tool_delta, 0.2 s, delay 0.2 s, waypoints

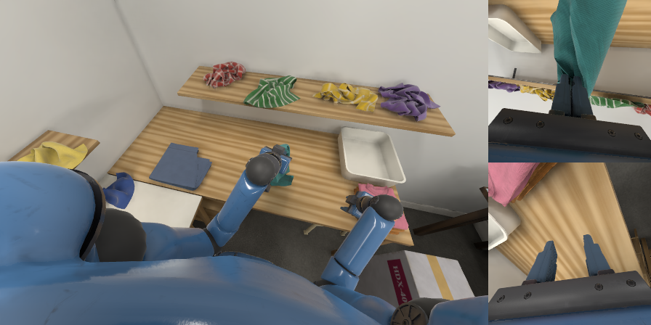R 446 686 262, 10 91 39, -54 38 -75, 43. L 139 486 379, 44 58 69, -85 0 53, 7. Base. Camera 1611, 0 82 57, 100 0 0

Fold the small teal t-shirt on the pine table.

R501500499 L500500499500500500499 B501500500
